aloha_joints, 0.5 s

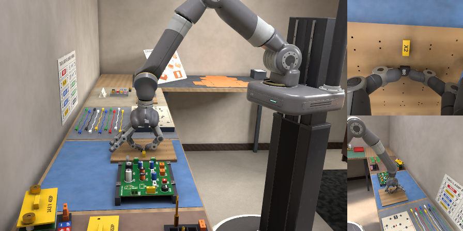R joints 15 48 0 102 -9 33 -3, 597 -143 10, 3 -1 -100, 94 -34 3, 13, tips 0 -19 158, 30 121 160, 0 17 160, -30 125 157. Torso joints 802. Base. Camera 1043 994 518, -43 -85 -29, -90 44 3
[0.260, 0.833, 0.002, 1.774, -0.155, 0.583, -0.054, 0.08, 0.000, -0.019, 0.158, 0.030, 0.121, 0.160, 0.000, 0.017, 0.160, -0.030, 0.125, 0.157, 0.802, 0.000, 0.000, 0.000]

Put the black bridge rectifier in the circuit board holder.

[0.259, 0.804, 0.001, 1.782, -0.160, 0.607, -0.061, 0.00, 0.000, -0.017, 0.157, 0.030, 0.118, 0.162, 0.000, 0.013, 0.159, -0.030, 0.114, 0.166, 0.802, 0.000, 0.000, 0.000]
